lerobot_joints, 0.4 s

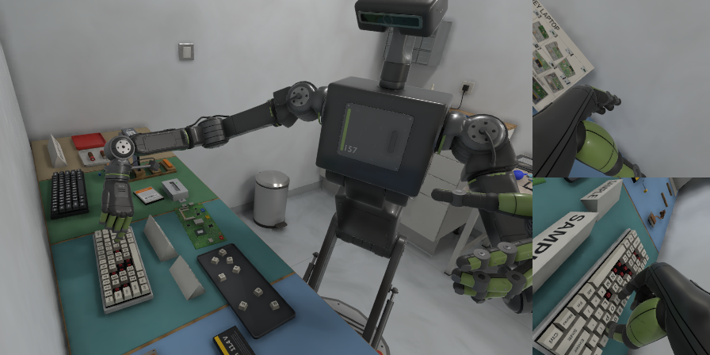R joints 27 59 -13 66 88 -72 -94, 499 -524 71, 29 -23 -93, 38 92 -11, 20, tips 15 25 125, 15 76 127, 6 44 74, -10 40 66, -22 39 60. L joints 39 30 7 118 -120 79 -94, 525 198 433, 33 -93 -17, -92 -35 14, 96, tips 15 12 123, 21 -106 124, 4 -106 125, -13 -107 122, -28 -104 102. Torso joints 450. Base. Camera 895 166 633, -77 -45 -46, -54 84 8
{"right_j1.pos": 27.1, "right_j2.pos": 59.0, "right_j3.pos": -13.2, "right_j4.pos": 65.6, "right_j5.pos": 87.5, "right_j6.pos": -71.7, "right_j7.pos": -94.2, "right_grip.pos": 21, "right_thumb_x.pos": 15.2, "right_thumb_y.pos": 24.6, "right_thumb_z.pos": 124.7, "right_index_x.pos": 15.3, "right_index_y.pos": 75.7, "right_index_z.pos": 126.9, "right_middle_x.pos": 6.2, "right_middle_y.pos": 43.7, "right_middle_z.pos": 74.3, "right_ring_x.pos": -9.8, "right_ring_y.pos": 40.1, "right_ring_z.pos": 65.8, "right_little_x.pos": -21.5, "right_little_y.pos": 39.4, "right_little_z.pos": 59.9, "left_j1.pos": 39.5, "left_j2.pos": 29.8, "left_j3.pos": 6.8, "left_j4.pos": 118.3, "left_j5.pos": -119.6, "left_j6.pos": 79.3, "left_j7.pos": -94.3, "left_grip.pos": 100, "left_thumb_x.pos": 15.0, "left_thumb_y.pos": 12.0, "left_thumb_z.pos": 123.1, "left_index_x.pos": 21.1, "left_index_y.pos": -105.6, "left_index_z.pos": 124.2, "left_middle_x.pos": 4.0, "left_middle_y.pos": -106.2, "left_middle_z.pos": 125.3, "left_ring_x.pos": -12.6, "left_ring_y.pos": -106.9, "left_ring_z.pos": 121.5, "left_little_x.pos": -28.2, "left_little_y.pos": -104.4, "left_little_z.pos": 102.2, "t1.pos": 449.5, "forward.pos": 0.0, "left.pos": 0.0, "turn_left.pos": 0.0}

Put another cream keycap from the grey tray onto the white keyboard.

{"right_j1.pos": 21.5, "right_j2.pos": 60.3, "right_j3.pos": -14.0, "right_j4.pos": 83.0, "right_j5.pos": 93.4, "right_j6.pos": -75.0, "right_j7.pos": -96.2, "right_grip.pos": 18, "right_thumb_x.pos": 15.4, "right_thumb_y.pos": 24.7, "right_thumb_z.pos": 124.7, "right_index_x.pos": 15.2, "right_index_y.pos": 70.1, "right_index_z.pos": 125.3, "right_middle_x.pos": 6.0, "right_middle_y.pos": 43.3, "right_middle_z.pos": 73.7, "right_ring_x.pos": -9.9, "right_ring_y.pos": 40.1, "right_ring_z.pos": 65.8, "right_little_x.pos": -21.3, "right_little_y.pos": 39.4, "right_little_z.pos": 60.0, "left_j1.pos": 39.7, "left_j2.pos": 29.8, "left_j3.pos": 6.6, "left_j4.pos": 118.1, "left_j5.pos": -119.6, "left_j6.pos": 79.4, "left_j7.pos": -94.2, "left_grip.pos": 100, "left_thumb_x.pos": 15.0, "left_thumb_y.pos": 11.9, "left_thumb_z.pos": 123.1, "left_index_x.pos": 21.1, "left_index_y.pos": -105.6, "left_index_z.pos": 124.2, "left_middle_x.pos": 3.9, "left_middle_y.pos": -106.2, "left_middle_z.pos": 125.3, "left_ring_x.pos": -12.6, "left_ring_y.pos": -106.9, "left_ring_z.pos": 121.5, "left_little_x.pos": -28.2, "left_little_y.pos": -104.4, "left_little_z.pos": 102.2, "t1.pos": 448.2, "forward.pos": -0.1, "left.pos": 0.1, "turn_left.pos": 0.0}
